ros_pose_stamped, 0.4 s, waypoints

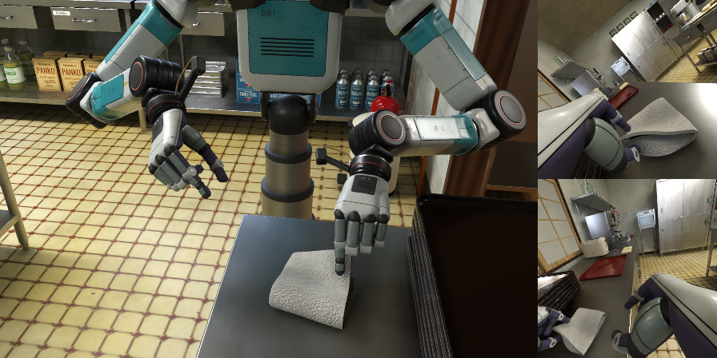R 500 -67 936, 22 74 -64, 97 -23 6, 19, tips 15 21 122, 15 74 123, 6 36 87, -9 32 79, -18 32 71. L 547 139 844, 43 -7 -90, -89 15 -44, 8, tips 15 -30 122, 15 -71 123, 7 -36 87, -8 -32 78, -19 -32 71. Camera 1120 110 1321, -85 -12 -51, -14 99 0
right_pose: {position: {x: 0.5003, y: -0.0670, z: 0.9364}, orientation: {x: -0.705, y: -0.570, z: -0.348, w: 0.241}}
right_gripper: {position: 0.0195}
right_thumb: {thumb_x: 0.0152, thumb_y: 0.0209, thumb_z: 0.1220}
right_index: {index_x: 0.0150, index_y: 0.0742, index_z: 0.1233}
right_middle: {middle_x: 0.0061, middle_y: 0.0365, middle_z: 0.0867}
right_ring: {ring_x: -0.0090, ring_y: 0.0316, ring_z: 0.0787}
right_little: {little_x: -0.0183, little_y: 0.0321, little_z: 0.0707}
left_pose: {position: {x: 0.5473, y: 0.1390, z: 0.8438}, orientation: {x: -0.631, y: 0.742, z: -0.171, w: 0.146}}
left_gripper: {position: 0.0081}
left_thumb: {thumb_x: 0.0151, thumb_y: -0.0304, thumb_z: 0.1222}
left_index: {index_x: 0.0152, index_y: -0.0705, index_z: 0.1231}
left_middle: {middle_x: 0.0066, middle_y: -0.0364, middle_z: 0.0865}
left_ring: {ring_x: -0.0085, ring_y: -0.0317, ring_z: 0.0782}
left_little: {little_x: -0.0186, little_y: -0.0325, little_z: 0.0709}

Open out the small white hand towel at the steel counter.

right_thumb: {thumb_x: 0.0150, thumb_y: 0.0207, thumb_z: 0.1222}
right_index: {index_x: 0.0151, index_y: 0.0747, index_z: 0.1233}
right_middle: {middle_x: 0.0065, middle_y: 0.0366, middle_z: 0.0873}
right_ring: {ring_x: -0.0092, ring_y: 0.0315, ring_z: 0.0781}
right_little: {little_x: -0.0176, little_y: 0.0323, little_z: 0.0708}
left_pose: {position: {x: 0.5453, y: 0.1390, z: 0.8494}, orientation: {x: -0.631, y: 0.742, z: -0.170, w: 0.146}}
left_gripper: {position: 0.0009}
left_thumb: {thumb_x: 0.0152, thumb_y: -0.0345, thumb_z: 0.1209}
left_index: {index_x: 0.0154, index_y: -0.0620, index_z: 0.1221}
left_middle: {middle_x: 0.0056, middle_y: -0.0364, middle_z: 0.0865}
left_ring: {ring_x: -0.0085, ring_y: -0.0312, ring_z: 0.0771}
left_little: {little_x: -0.0180, little_y: -0.0327, little_z: 0.0707}
